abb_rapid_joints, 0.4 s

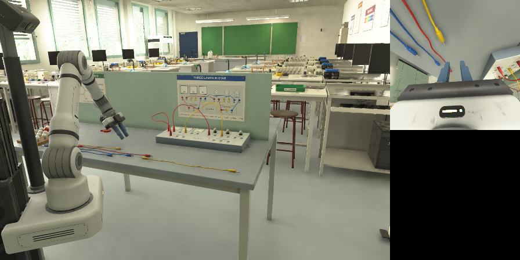R joints -76 29 102 -34 68 -37, 290 441 78, 45 -34 -83, 73 68 12, 24. Torso joints 432. Base. Camera 259 -1012 525, 27 92 -29, 96 -29 -3
MoveAbsJ [-75.8,28.9,101.5,-33.7,68.1,-37.1], vmax, fine, tool0;
g_MoveTo 24.5;
Set_torso [432.4];
Set_base [0.0,0.0,0.0];

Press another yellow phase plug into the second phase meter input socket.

MoveAbsJ [-84.5,38.7,98.0,-41.0,79.3,-35.6], vmax, fine, tool0;
